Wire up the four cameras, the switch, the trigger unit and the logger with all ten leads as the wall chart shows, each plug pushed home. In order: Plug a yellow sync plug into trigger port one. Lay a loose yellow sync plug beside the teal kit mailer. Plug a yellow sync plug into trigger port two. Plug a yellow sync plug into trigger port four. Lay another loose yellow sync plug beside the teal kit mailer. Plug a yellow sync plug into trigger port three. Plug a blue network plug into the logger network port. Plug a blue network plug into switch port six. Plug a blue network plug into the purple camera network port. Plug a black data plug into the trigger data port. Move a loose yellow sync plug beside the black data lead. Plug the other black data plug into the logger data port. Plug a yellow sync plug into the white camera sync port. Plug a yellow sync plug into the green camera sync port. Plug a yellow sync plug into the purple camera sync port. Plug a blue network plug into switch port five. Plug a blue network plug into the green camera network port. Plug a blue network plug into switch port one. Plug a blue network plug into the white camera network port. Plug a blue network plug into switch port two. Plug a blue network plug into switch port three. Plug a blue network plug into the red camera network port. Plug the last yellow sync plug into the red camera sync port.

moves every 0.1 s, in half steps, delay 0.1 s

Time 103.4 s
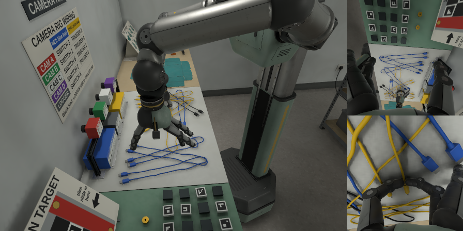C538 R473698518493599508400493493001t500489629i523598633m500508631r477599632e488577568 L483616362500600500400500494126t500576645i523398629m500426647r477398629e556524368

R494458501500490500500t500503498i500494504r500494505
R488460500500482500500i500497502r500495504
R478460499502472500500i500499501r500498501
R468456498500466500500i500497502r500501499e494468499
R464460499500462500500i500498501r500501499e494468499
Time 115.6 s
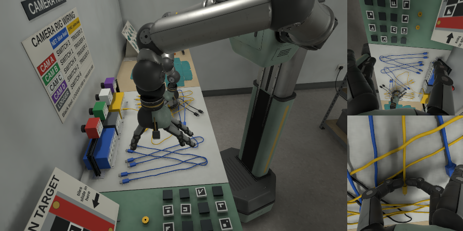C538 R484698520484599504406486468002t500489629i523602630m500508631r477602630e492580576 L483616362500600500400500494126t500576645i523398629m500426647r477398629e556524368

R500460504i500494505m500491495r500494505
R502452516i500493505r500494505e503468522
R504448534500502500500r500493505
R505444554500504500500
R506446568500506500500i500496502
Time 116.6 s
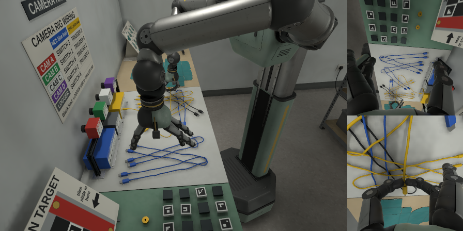C538 R486679545484599505404486474000t500489629i523584643m500507631r477587641e510566602 L483616363500600500400500494126t500576645i523398629m500426647r477398629e556524368

R506522580500506500500
R504534568500504500500
R505542558500504500500
R506542548
R504538536500504502500r500501499
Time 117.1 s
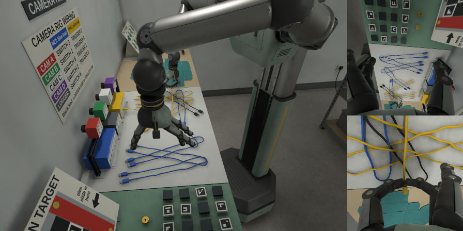C538 R487685564485599505403487478000t500489629i523581644m500507631r477585643e523563611 L483616363500600500400500494126t500576645i523398629m500426647r477398629e556524368

R504532520
R503530510500500500500
R502526504r500498501
R502522500
R502512500
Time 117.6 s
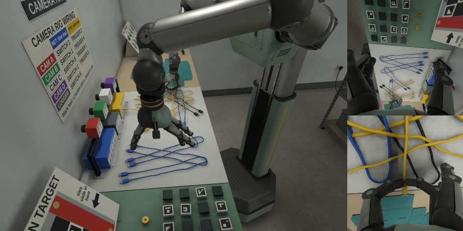C538 R487696571485599506403487480000t500489629i523581644m500507631r477585642e521566610 L483616363500600500400500494126t500576645i523398629m500426647r477398629e556524368

Ri500500499r500498501
Rt500503498i500506497m500495497r500504498
Rt500498500i500509495m500503499r500512493
Rt500494501i500517488m500508500r500516489
Rt500494501i500513490m500508500
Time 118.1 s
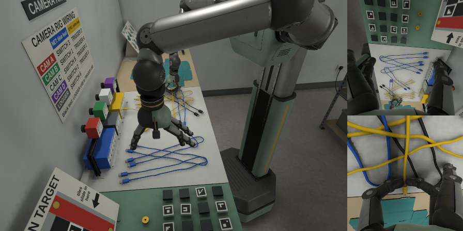C538 R487697571485599506403487480002t500489629i523588641m500508631r477588641e520567610 L483616363500600500400500494126t500576645i523398629m500426647r477398629e556524368

R502498498t500495500i500511491r500507494
Rr500505495
Ri500506494
Ri500504496
Rm500499500
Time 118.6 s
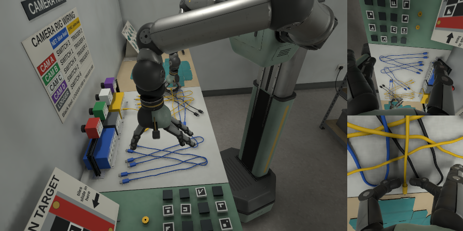C538 R487698571485599506403487480015t500483629i523598633m500516631r477601630e520567610 L483616363500600500400500494126t500576645i523398629m500426647r477398629e556524368

R502496500t500501500i500504496m500498500
R502480500t500502499i500504496m500497498r500500501
R502462500t500501500i500505496m500499500r500501500
R502448500t500501500m500498499r500500501
R502444500t500503499i500502498m500495498r500496503
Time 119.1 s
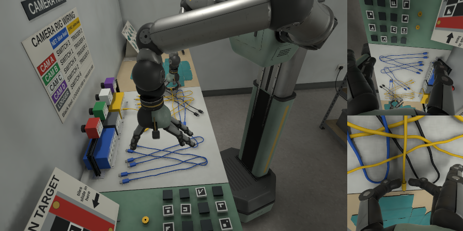C538 R487694571485599506403487480012t500484628i523598633m500514630r477603629e522565611 L483616363500600500400500494126t500576645i523398629m500426647r477398629e556524368

R502450500t500501500i500503497m500500501r500499500
R502460500i500503497r500501499
R502478500t500499501
hold
R502498500m500501500
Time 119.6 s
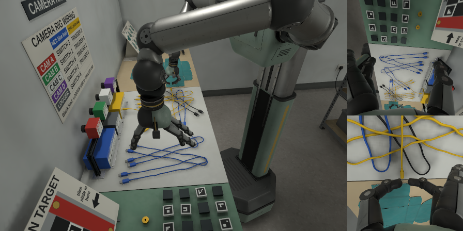C538 R487683571485599506403486480011t500485629i523600632m500513631r477602629e529561615 L483616363500600500400500494126t500576645i523398629m500426647r477398629e556524368

hold
hold
R498486484500490500500i500504496
R492474467500480500500
R486464451502470500500
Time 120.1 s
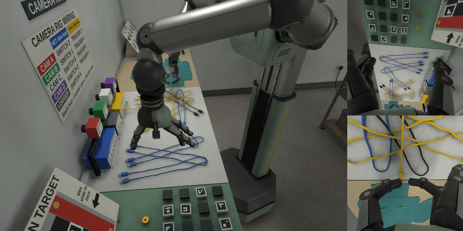C538 R487681569485599505404487475012t500484629i523600632m500514631r477602629e528561615 L483616363500600500400500494126t500576645i523398629m500426647r477398629e556524368

R482458440502464500500
R479458428500462498500
R478462424500462498500e446502468
R482474434502462500500
R483484448502462500500
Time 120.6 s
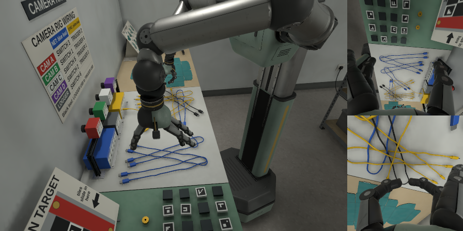C538 R481671551485599500418488444012t500484629i523600631m500514631r477602629e520562610 L483616363500600500400500494126t500576645i523398629m500426647r477398629e556524368

R488494449502462498500
R485496447500462500500
R483496442500462500500
R482498438502462500500
R482498436502462500500
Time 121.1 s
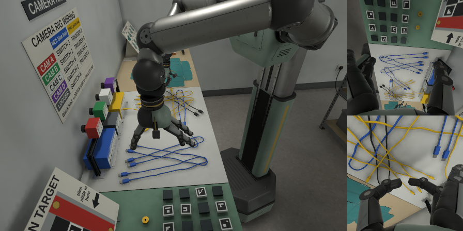C538 R476670537486599496443489419012t500484629i523600631m500514631r477602629e509562602 L483616363500600500400500494126t500576645i523398629m500426647r477398629e556524368

R482498438500462500500
R482498440500462500500
R482498440500462500500
R482498438500462500500e457496443
R482498438502462500500e459498443
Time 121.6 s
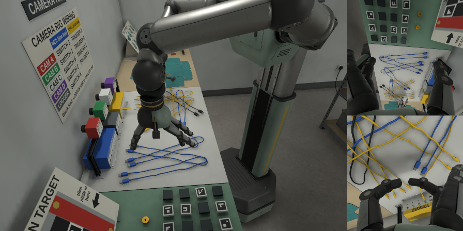C538 R471670522489599493472490405012t500484629i523600631m500514631r477602629e498564590 L483616363500600500400500494126t500576645i523398629m500426647r477398629e556524368

R480496438502462502500e463500442
R484498437500462500500e467500444
R482498438500462500500
R482498440500462500500
R485500447500464500500
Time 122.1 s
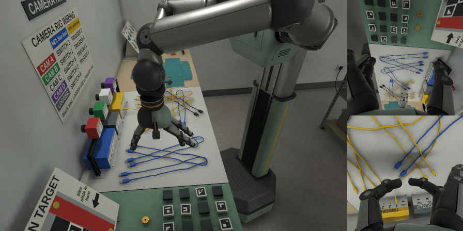C538 R465670503492599490512491401012t500484629i523600631m500514631r477602629e488563575 L483616363500600500400500494126t500576645i523398629m500426647r477398629e556524368

R486504451500464500500
R485512443502462500500
R482522436502462500500
R479534432500462502500
R482544436500462502500
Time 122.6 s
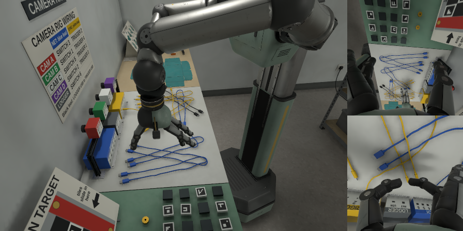C538 R460674487497599489545492411012t500484629i523600631m500514631r477602629e482565558 L483616363500600500400500494126t500576645i523398629m500426647r477398629e556524368

R485546443500466502500e490522417
R486540449500470502500
R489530463500476502500
R495520476500484500500
R497510490498492500500
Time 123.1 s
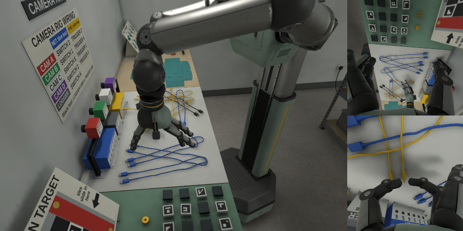C538 R455685474499599490568493427012t500484629i523600631m500514631r477602629e480570539 L483616362500600500400500494126t500576645i523398629m500426647r477398629e556524367

hold
R502498502
hold
hold
R511516511500504502500
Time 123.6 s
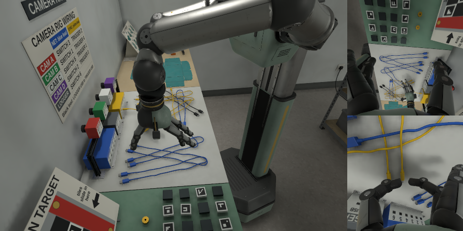C538 R455686473499599489570492429012t500484629i523600631m500514631r477602629e480571537 L483616362500600500400500494126t500576645i523398629m500426647r477398629e556524367

R521534522500508502500
R523538525500510500500
R516532518500508500500
R511530509
R502526502
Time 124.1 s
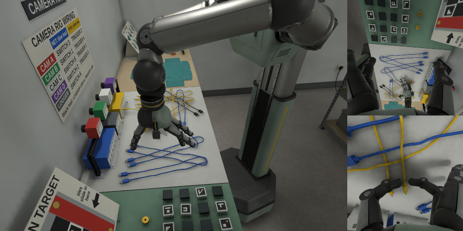C538 R459694477498599489565493424012t500484629i523600631m500514631r477602629e481576540 L483616363500600500400500494126t500576645i523398629m500426647r477398629e556524367

R493518495
R486508486
R484500484
R486498488
R491500493
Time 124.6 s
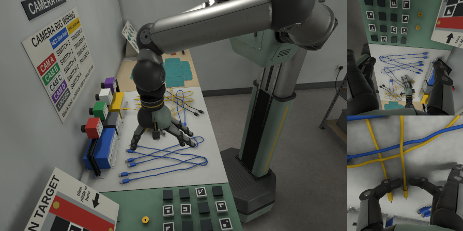C538 R456698474498599489565493425012t500484629i523600631m500514631r477602629e482579536 L483616362500600500400500494126t500576645i523398629m500426647r477398629e556524367

R498500498
hold
hold
hold
hold
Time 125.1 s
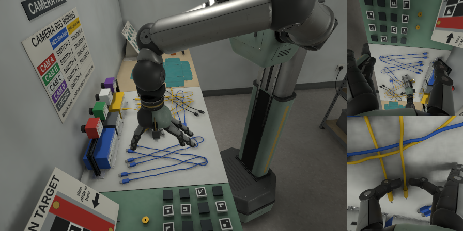C538 R455698474498599489565493425012t500484629i523600631m500514631r477602629e482580535 L483616362500600500400500494126t500576645i523398629m500426647r477398629e556524367

hold
R498500498
R493500495
R491502491
R493502493
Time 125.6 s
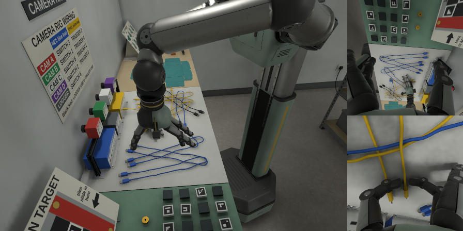C538 R454698473498599489565493424012t500484629i523600631m500514631r477602629e482580534 L483616362500600500400500494126t500576645i523398629m500426647r477398629e556524367

R496502497
hold
hold
hold
hold
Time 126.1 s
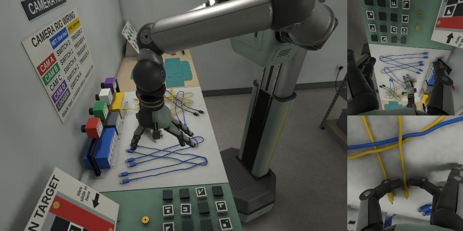C538 R453698472498599489565494424012t500485628i523600631m500514631r477602629e482580532 L483616362500600500400500494126t500576645i523398629m500426647r477398629e556524368

R500486498
R498476496
R493486495
R493504495
R498512496
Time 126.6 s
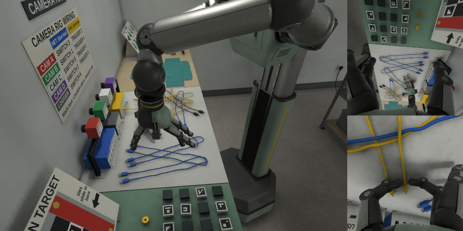C538 R452696471498599489565493425012t500484629i523600631m500514631r477602629e482579532 L483616362500600500400500494126t500576645i523398629m500426647r477398629e556524367

R500514500
R500510502
R502504502
hold
hold
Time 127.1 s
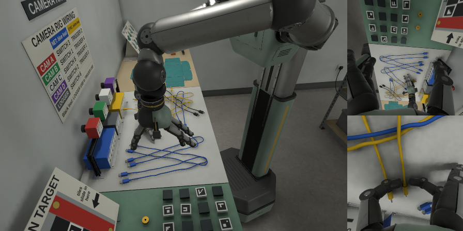C538 R451698470497599489565494424012t500485629i523600631m500514631r477602629e483581530 L483616362500600500400500494126t500576645i523398629m500426647r477398629e556524367

hold
hold
R502498502
R502496502t500501501i500503498m500498500
Rt500505501m500495500
